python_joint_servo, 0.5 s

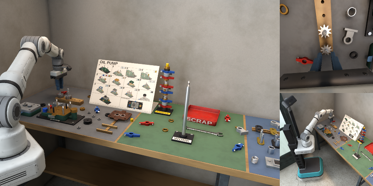R joints -50 59 54 1 67 -70, 520 552 893, 0 1 -100, -87 -50 0, 24. Torso joints 483. Base. Camera -112 -967 1459, 62 70 -35, 76 -65 3
arm.servo_j([-0.873, 1.034, 0.938, 0.009, 1.167, -1.225])
arm.gripper.move(0.024)
torso.move(0.483)
base.move(0.000, 0.000, 0.000)

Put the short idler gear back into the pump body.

arm.servo_j([-0.873, 1.070, 0.952, 0.010, 1.117, -1.226])
